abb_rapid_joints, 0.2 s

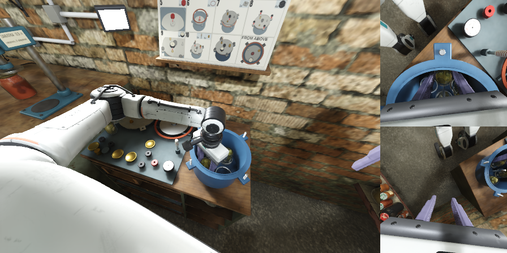R joints 112 59 -93 107 -75 102 -101, 422 -291 287, 0 0 -100, 51 86 0, 50. L joints 75 28 -89 107 75 -87 50, 400 81 63, 0 0 -100, 48 88 -1, 57. Torso joints 310. Base. Head 25 46. Camera 143 34 560, 63 29 -72, 42 -91 0
T_ROB_R: MoveAbsJ [111.6,59.3,-92.7,106.7,-74.9,101.9,-100.8], vmax, fine, tool0;
T_ROB_R: g_MoveTo 49.8;
T_ROB_L: MoveAbsJ [74.6,28.5,-89.4,106.7,75.3,-87.3,50.1], vmax, fine, tool0;
T_ROB_L: g_MoveTo 57.0;
Set_torso [310.2];
Set_base [0.0,0.0,0.0];
Set_head [25.0,46.1];

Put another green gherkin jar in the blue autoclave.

T_ROB_L: MoveAbsJ [74.6,28.4,-89.4,106.8,75.3,-87.3,50.1], vmax, fine, tool0;
T_ROB_L: g_MoveTo 72.0;
Set_base [-0.1,0.0,0.0];
